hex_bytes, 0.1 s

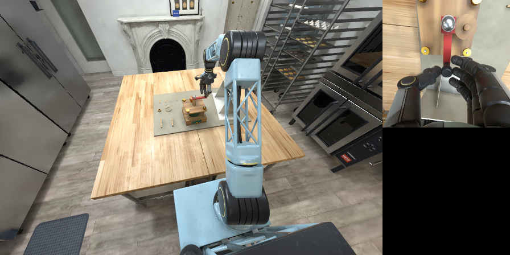R 122 619 880, -1 100 0, -23 0 97, 23, tips 0 -23 176, 30 19 178, 0 24 179, -30 18 177. Base. Camera 1792, 0 77 64, 100 0 0

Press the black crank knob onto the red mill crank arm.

802802806800800800F1D8007F480180080F7FF800813806800800800800800800
